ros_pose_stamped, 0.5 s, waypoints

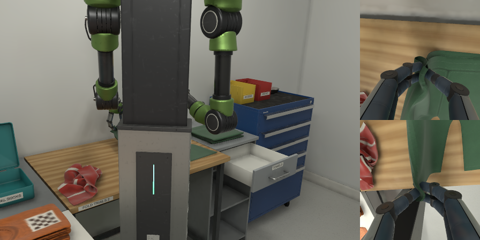R 243 57 1002, -11 12 -99, 60 -78 -17, 0, tips 0 -8 145, 12 7 147, -12 7 146. L 586 313 902, -11 12 -99, 64 -75 -17, 1, tips 0 14 145, 12 -4 146, -12 -4 146. Base. Camera -1214 -110 1497, 96 2 -28, 3 -100 3
right_pose: {position: {x: 0.2429, y: 0.0575, z: 1.0025}, orientation: {x: -0.943, y: -0.322, z: 0.031, w: 0.077}}
right_gripper: {position: 0.0000}
right_thumb: {thumb_x: 0.0000, thumb_y: -0.0076, thumb_z: 0.1448}
right_index: {index_x: 0.0115, index_y: 0.0073, index_z: 0.1467}
right_middle: {middle_x: -0.0115, middle_y: 0.0071, middle_z: 0.1459}
left_pose: {position: {x: 0.5855, y: 0.3126, z: 0.9016}, orientation: {x: -0.935, y: -0.344, z: 0.031, w: 0.078}}
left_gripper: {position: 0.0007}
left_thumb: {thumb_x: 0.0000, thumb_y: 0.0140, thumb_z: 0.1446}
left_index: {index_x: 0.0115, index_y: -0.0036, index_z: 0.1460}
left_middle: {middle_x: -0.0115, middle_y: -0.0039, middle_z: 0.1458}
base: {forward: 0.0000, left: 0.0000, turn_left: 0.000}

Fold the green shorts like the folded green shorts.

right_pose: {position: {x: 0.2549, y: 0.0436, z: 1.0072}, orientation: {x: -0.941, y: -0.329, z: 0.032, w: 0.080}}
right_thumb: {thumb_x: 0.0000, thumb_y: 0.0150, thumb_z: 0.1318}
right_index: {index_x: 0.0115, index_y: -0.0116, index_z: 0.1373}
right_middle: {middle_x: -0.0115, middle_y: -0.0097, middle_z: 0.1378}
left_pose: {position: {x: 0.5887, y: 0.3092, z: 0.9043}, orientation: {x: -0.935, y: -0.344, z: 0.031, w: 0.082}}
left_gripper: {position: 0.0000}
left_thumb: {thumb_x: 0.0000, thumb_y: -0.0088, thumb_z: 0.1329}
left_index: {index_x: 0.0115, index_y: 0.0128, index_z: 0.1376}
left_middle: {middle_x: -0.0115, middle_y: 0.0126, middle_z: 0.1371}
base: {forward: 0.0001, left: 0.0000, turn_left: 0.000}
